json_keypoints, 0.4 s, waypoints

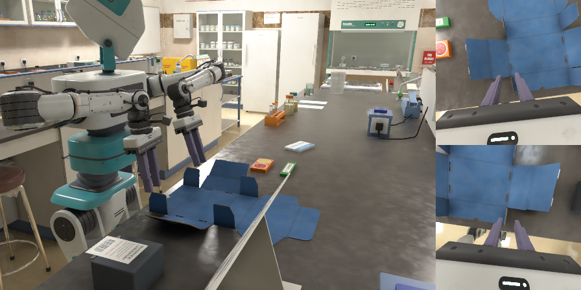R 364 -210 99, 14 3 -99, -1 -100 -3, 34. L 402 43 99, 32 -3 -95, -1 -100 3, 37. Base. Camera 938 -1097 544, -36 89 -29, 93 38 0
{"right": {"points": [347.0, -213.2, 217.8, 363.9, -183.1, 99.7, 363.6, -237.0, 98.2]}, "left": {"points": [363.6, 46.9, 212.2, 402.1, 14.5, 99.7, 402.6, 71.4, 97.8]}, "base": [0.0, 0.0, 0.000]}

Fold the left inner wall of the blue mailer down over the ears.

{"right": {"points": [342.2, -201.2, 216.0, 360.6, -172.7, 97.5, 360.5, -229.7, 97.4]}, "left": {"points": [366.2, 35.0, 210.4, 409.7, 5.8, 98.7, 410.1, 62.8, 98.5]}}
